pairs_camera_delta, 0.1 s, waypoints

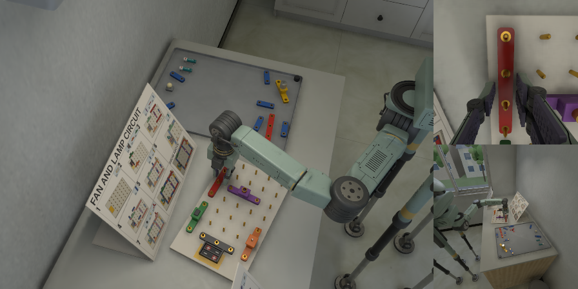R 16 94 1391, -3 58 81, 88 40 -25, 28. Base. Camera 1227, 3 -58 -82

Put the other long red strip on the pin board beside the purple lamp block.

position x=+6 y=-25 z=-27 rotation rx=-0.2 ry=-0.2 rz=-0.6
